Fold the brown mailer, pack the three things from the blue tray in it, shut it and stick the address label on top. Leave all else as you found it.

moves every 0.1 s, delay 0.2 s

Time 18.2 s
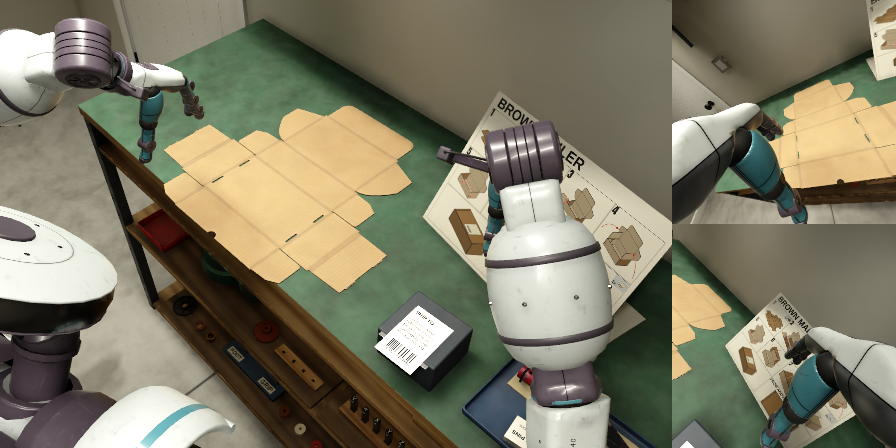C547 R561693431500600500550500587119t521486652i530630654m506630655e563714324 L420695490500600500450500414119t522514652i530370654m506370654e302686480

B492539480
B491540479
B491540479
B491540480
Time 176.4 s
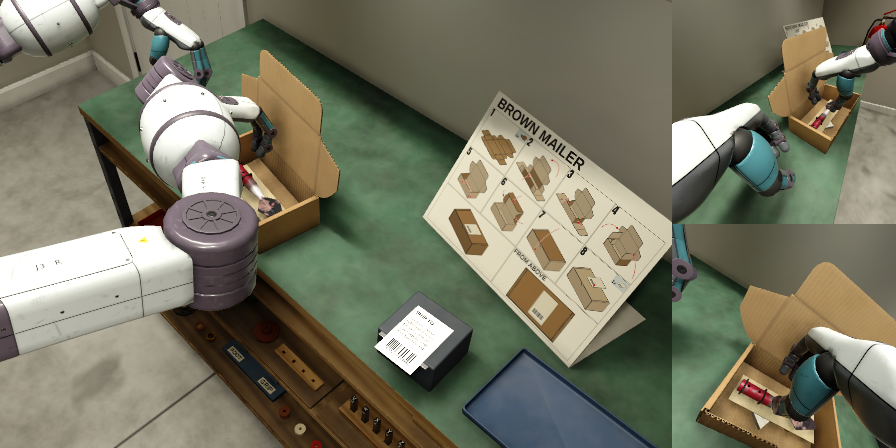C547 R449723511507600500585494552038t522529653i529588654m506587655e457659387 L413718553491591460400492505032t521467653i530414654m506415654e300687519

R516448475502498499500t500501500m500499500e515476469 L519505465510530491500i500501500
R517448478502499500500m500499500e512476472 L519506465510530492500t500502500
R519447489502499500500i500499500e507474482 L519506466510530492500
R522447501e503474493 L517507468510529492500
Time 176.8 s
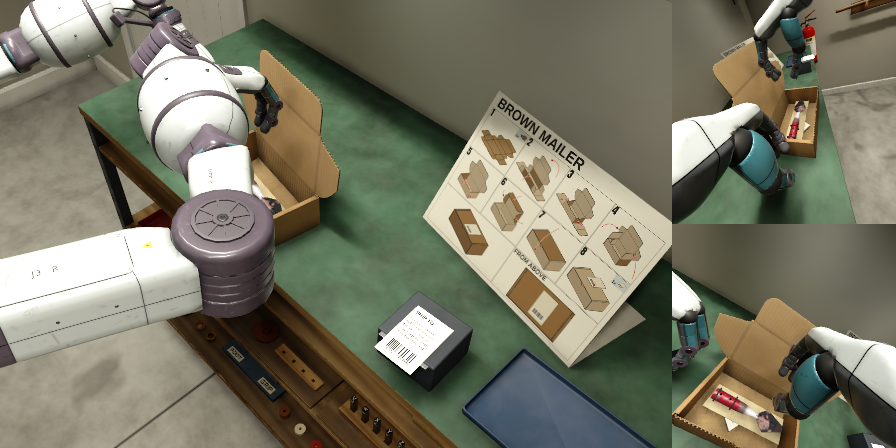C547 R455700502509600504584491554030t522534653i530584654m506584654e464648375 L421721539490598480412501548031t521467654i530415654m506417654e308689516

R528455513e498478506 L513514474507523493500
R534465523e495483515 L509518483505517495500
R542479530e492490521 L505512492
R544495530e492498522 L502507497501503500500
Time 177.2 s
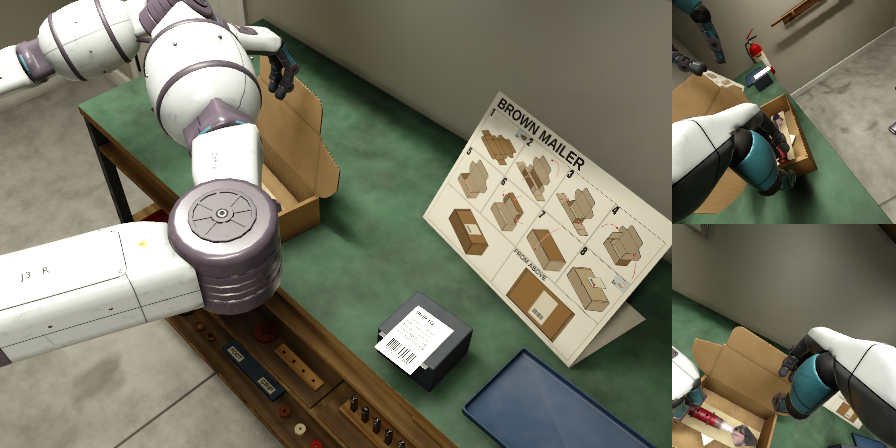C547 R465678501508599506583490555030t522533653i529583654m506584654e465637371 L428725526498600498439500579031t521468653i530416654m506417654e315691513

R529500519 L501500501
R510502506
R501499500
R499499499
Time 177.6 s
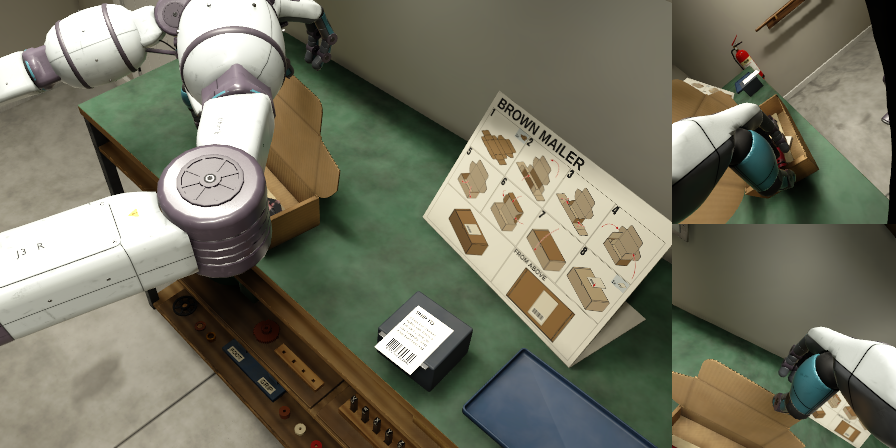C547 R480673512507600504583491555030t522533653i529583654m506584654e462635380 L430729524500600501446499584031t521468653i530416654m506417654e317692512

hold
hold
R501502501
R501502501 L500501501
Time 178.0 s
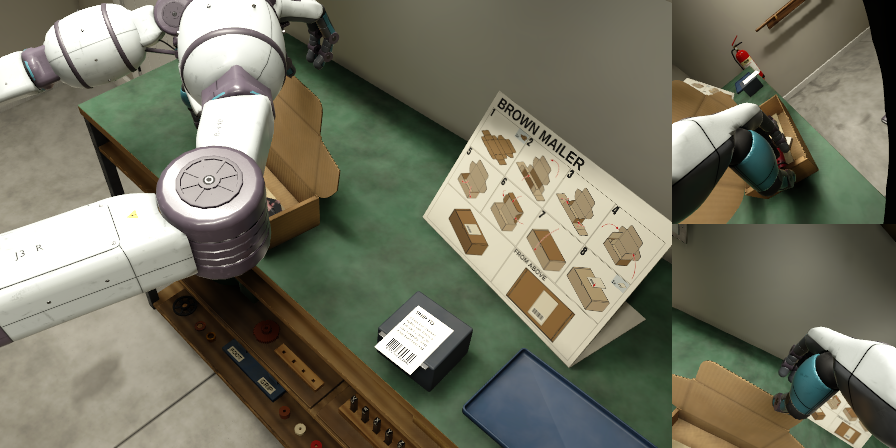C547 R480673512508599506583490555030t522533653i529583654m506584654e462635379 L430728524500600501446499584031t521468653i530416654m506417654e317692512

hold
hold
R498511499 L496507496500499500500
R496523498 L492514493
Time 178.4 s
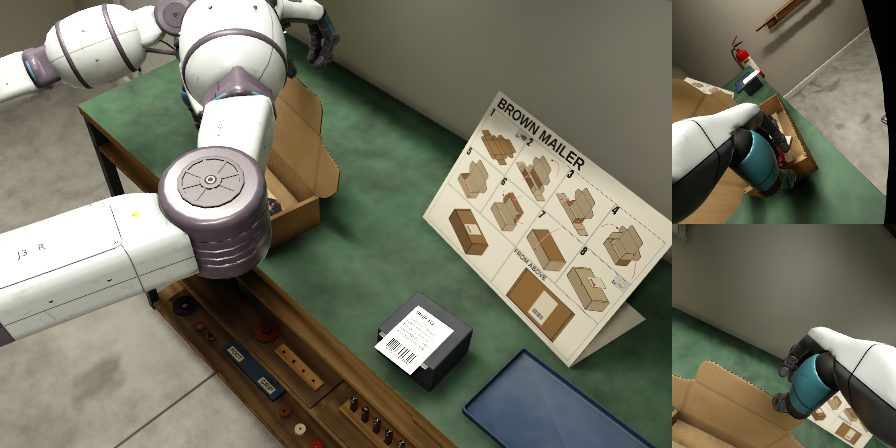C547 R481674512508599505583490555030t522533653i529583654m506584654e462635380 L430728525500600501446499584031t521468653i530416654m506417654e317692512

R496529498500499500500 L493520495499499500500
R497524498e501509497 L498520500
R497515499 L500522500500500500500
R499505499t500502500m500498500 L500520499t500499500m500501500
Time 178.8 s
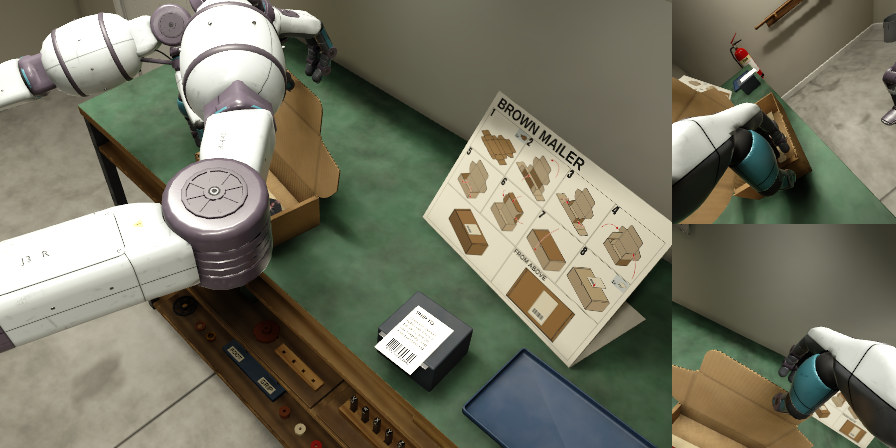C547 R480681512509599506583490555030t522533653i529583654m506584654e463640379 L428733523500600500445500583031t521468653i530416654m506417654e313695511

Rt500505500i500496500m500495500 L499513499t500495500i500503500m500505500
R500500500t500505500m500495500
Rt500505500i500496500m500495500 Lt500496500i500503500m500505500
Rt500505500i500496500m500495500 Lt500496500i500503500m500505500
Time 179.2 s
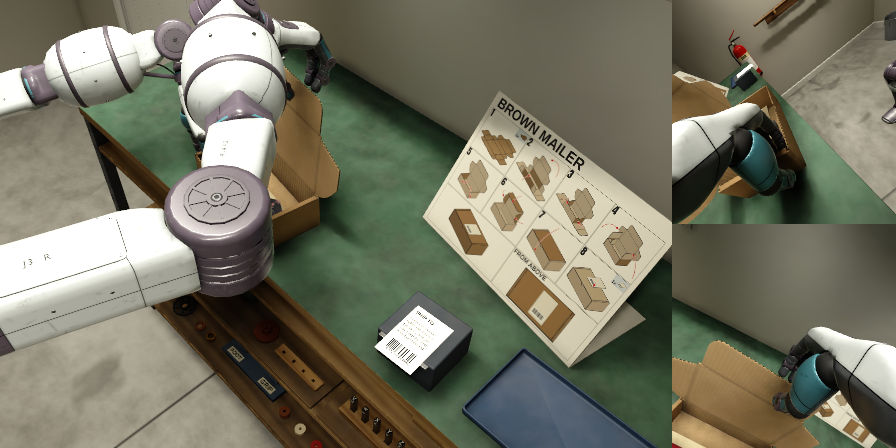C547 R479685511509599506583490555027t522534653i529583654m506582655e463641378 L428741522499600500445500583029t521466653i530417654m506418654e313698510

Rt500505500i500496500m500495500 Li500503500m500505500
Rt499505500i500496500m500495500 Lt500496500i500503500m500505500
Rt499505500i500496500m500495500 Lt500496500i500503500m500505500
Rt500505500i500496500m500495500 Lt500496500i500503500m500505500
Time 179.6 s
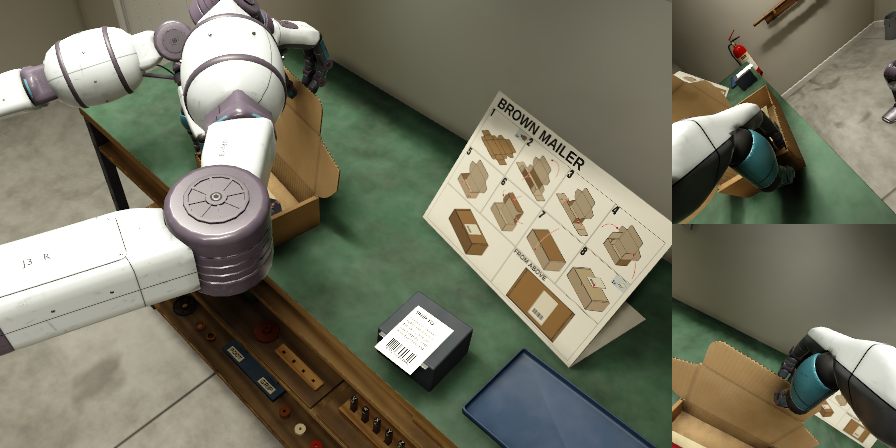C547 R479685511509599506583490555015t522541653i529577654m506575655e463641378 L427741523500600500445500583018t522461653i530421654m506425654e313698510

Rt500505500i500496500m500495500 Lt500496500i500503500m500502500
Rt500506500i500496500m500495500 Lt500496500i500503500m500500499
Rt500503500i500496500m500495500 Lt500501500i500504500m500499499
Rt500500499i500495500m500499499
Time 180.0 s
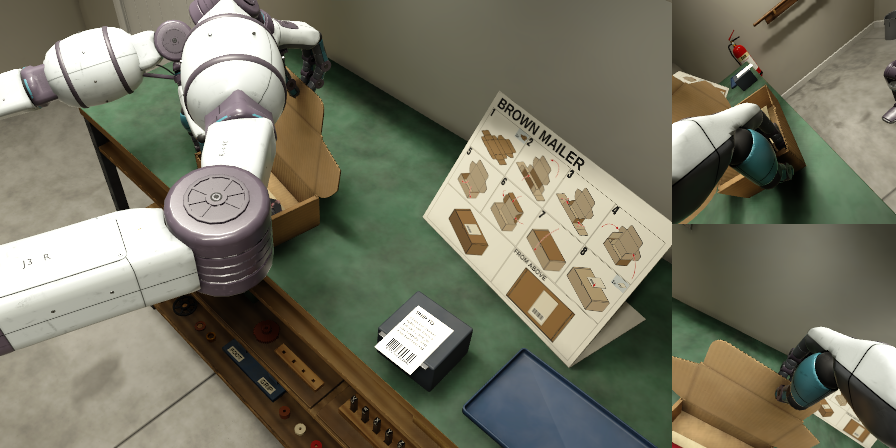C547 R479685511509599506583490555004t521546654i529572654m506569655e463641378 L427741522500600500445500583010t522457653i530425654m506429655e313698510

Ri500495500 Li500504501
Rt500504499i500499500m500498499 Li500504500
Rt501511498i500498499m500496499 Lt500496499i500501499m500501500
Rt501518495i500494497m501494498 Lt501489497i500504497m500503499
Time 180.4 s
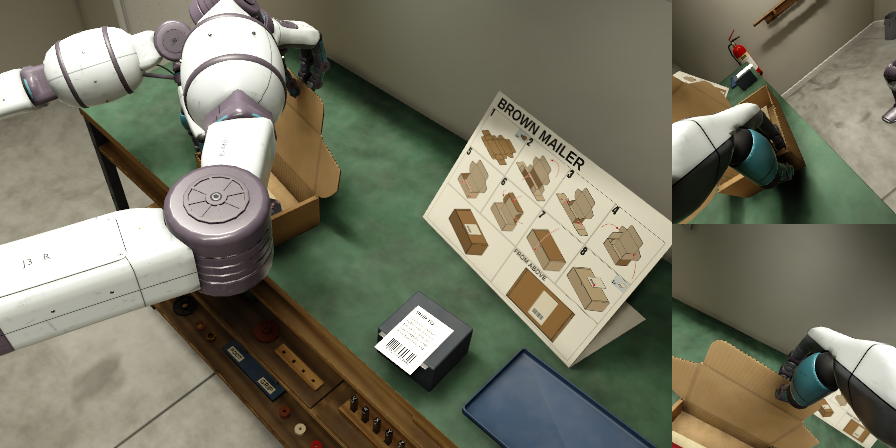C547 R479685511509599506583490555001t521546654i529568655m506568655e463641378 L427741522500600500445500583010t522458653i530428655m506427654e313698510

Rt502521493i500490496m501492497 Lt501483495i499508496m500505498
Rt502519493i500490495m501492496 Lt502483495i499510497
Ri500489495m500491496 Li500510497m500505498
hold
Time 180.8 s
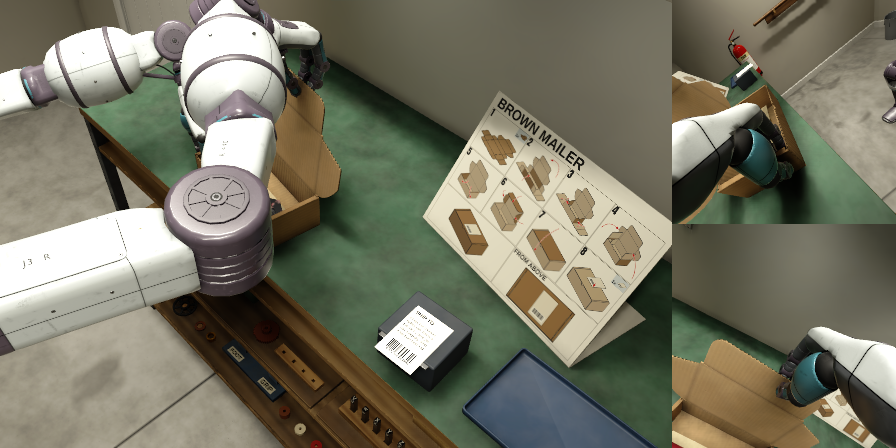C547 R479685511509599506583490555000t521549654i530568654m506568655e463641378 L427741523500600500445500583005t522455653i530429654m506429654e313698510

Li500510496
R498500499501500499500 Lt501485495
R488500492504500493500
R478502485509500487500
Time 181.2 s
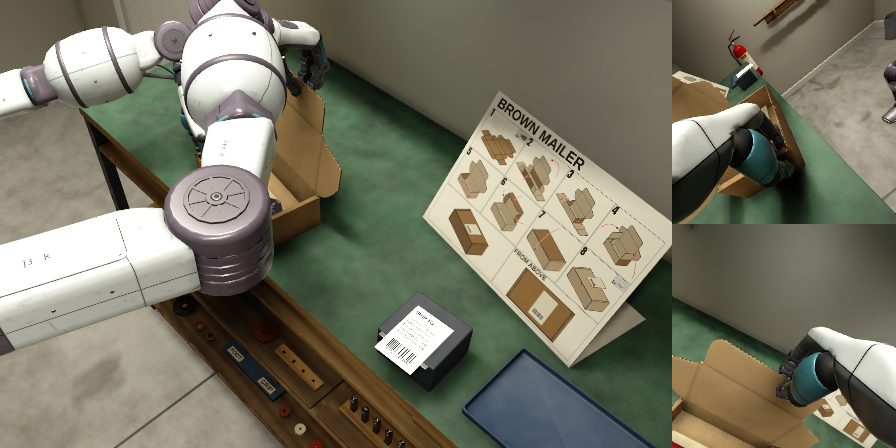C547 R479685511509599506583490555000t521549653i530568654m505567655e463641378 L427741523500600500445500583005t522454653i530430654m506429654e313698510

R477506485512500482500
R483510489514500480500e505514483
R489514493514500479500e503517488
R492518495514500478500e501522493
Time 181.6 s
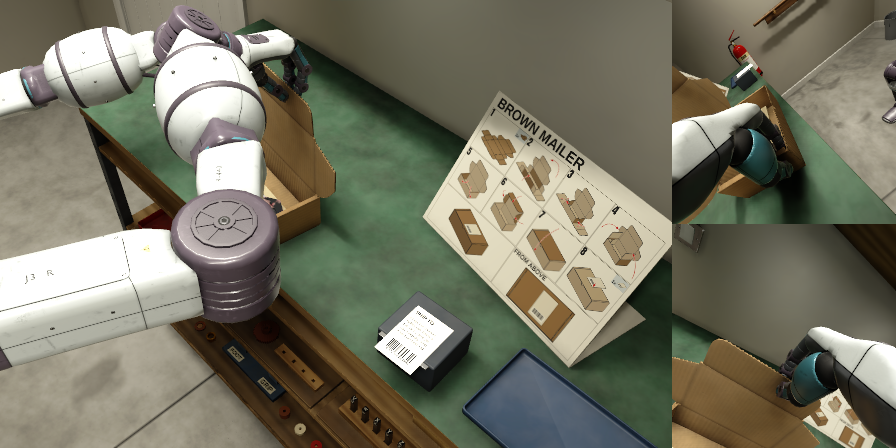C547 R472685507529594519578465552000t521550653i530568654m505568655e465643371 L427741522500600500445500583005t522454653i530430654m506429654e313698510

R494522496514500478500e499526497
R495525497514500478500e497529500
R497529498514500478500e495532504
R499533500514500478500e493533507
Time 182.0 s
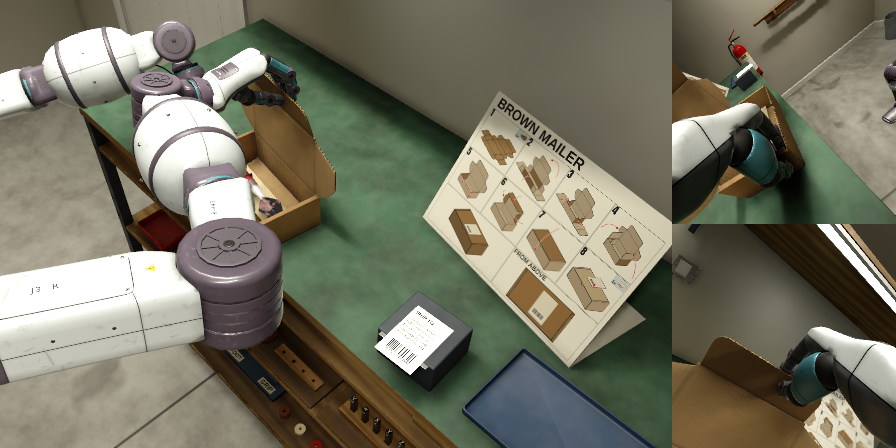C547 R470687505557573538561432540000t521553652i531571655m505571657e466650367 L427741522500600500445500583005t521454653i530429654m506429654e313698510

R501534501515500478500e490534511
R502532502515500478500e488533514
R503535503513499479500t502516494i499487496e485533517
R504535505511499482500e484531518
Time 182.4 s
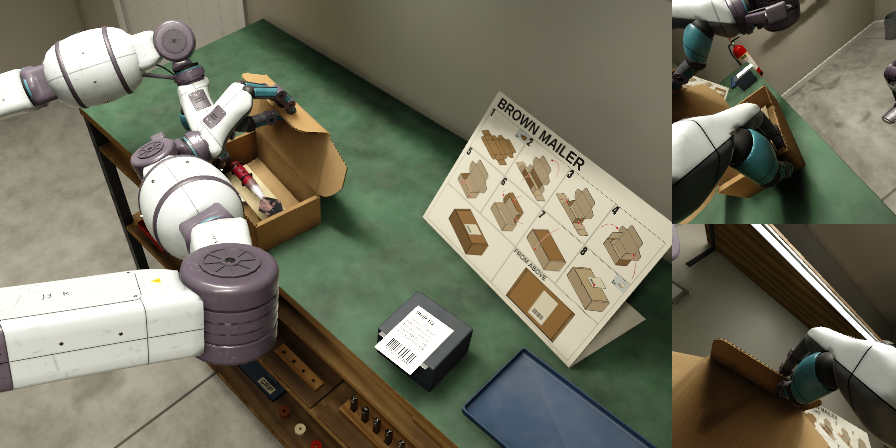C547 R470697505576541551534409522000t521553652i531570655m505571657e463663370 L427741522500600500445500583005t521454653i530429654m506429654e313698510

R503523504507500490500e489520513
R501513502502500497500i499488496m501489496
hold
L501500501
